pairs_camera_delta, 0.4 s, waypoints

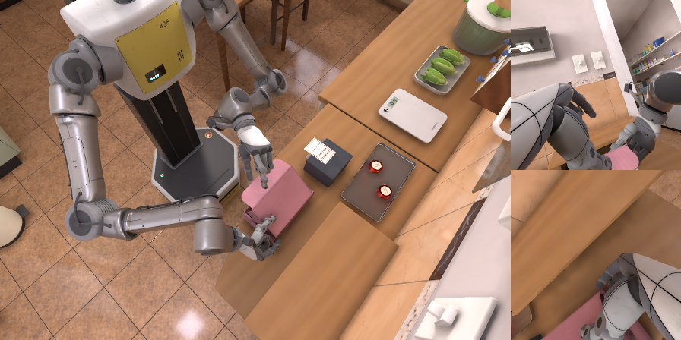R 60 184 815, 68 -39 62, 17 91 39, 43, tips 12 10 134, 16 91 135, 7 47 80, -11 43 71. L 2 27 756, 10 96 28, -50 -19 84, 46, tips 12 -8 134, 16 -94 135, 7 -47 80, -11 -44 71. Base. Camera 896, -1 -43 -90

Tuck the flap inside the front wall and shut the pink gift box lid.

R: position x=+0 y=+0 z=+0 rotation rx=-0.1 ry=+0.0 rz=-0.1 grip=-2 thumb thumb_x=+1 thumb_y=+3 thumb_z=+0 index index_x=+0 index_y=+1 index_z=+0 middle middle_x=+0 middle_y=+0 middle_z=+0 ring ring_x=+0 ring_y=+0 ring_z=-1 | L: position x=-10 y=+11 z=-7 rotation rx=-0.1 ry=-2.2 rz=-2.2 grip=+1 thumb thumb_x=+0 thumb_y=+0 thumb_z=+0 index index_x=+0 index_y=+0 index_z=+0 middle middle_x=+0 middle_y=+0 middle_z=+0 ring ring_x=+0 ring_y=+1 ring_z=+0 | base forward=+0 left=+0 turn_left=+0.0
